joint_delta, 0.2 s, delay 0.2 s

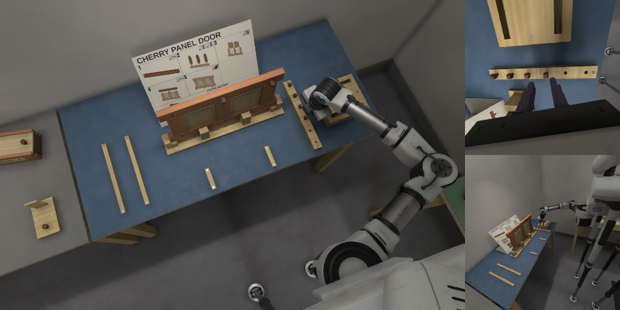R joints 74 90 -97 102 83 -77 -70, 736 -206 99, 14 -4 -99, -98 -16 -13, 30. Torso joints 688. Base. Camera 371 227 1228, 26 -10 -96, -35 -94 0

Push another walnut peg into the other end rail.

R467464504397581455503500 B500500500
